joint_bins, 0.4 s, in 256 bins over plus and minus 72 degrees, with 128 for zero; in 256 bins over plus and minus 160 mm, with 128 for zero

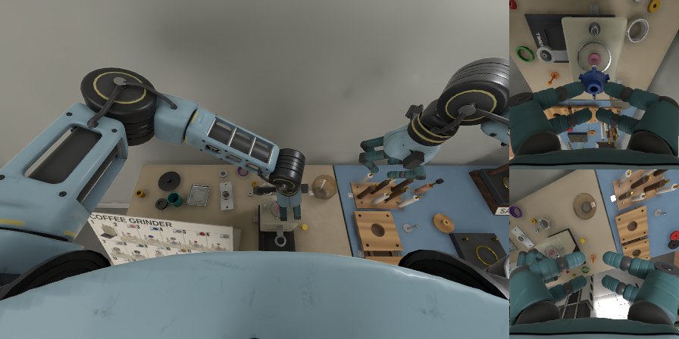R joints 66 89 -62 137 -88 93 -21, 330 -300 1126, 0 1 -100, -35 -94 -1, 19, tips 19 -18 109, 19 18 109, -19 18 109, -19 -18 109. L joints 87 0 -114 102 -102 57 106, 300 -109 962, 0 -18 -98, 100 -1 0, 21, tips 19 19 110, 19 -19 110, -19 -10 105, -19 10 105. Torso joints 842. Base. Head 0 62. Camera 118 -2 1523, 47 0 -88, 0 -100 0

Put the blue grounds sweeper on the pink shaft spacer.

128 128 128 128 128 128 128 45 128 128 128 128 128 128 128 128 128 128 128 128 124 127 125 125 125 125 127 15 128 128 128 128 128 128 128 128 128 128 128 128 128 128 128 128 128 128
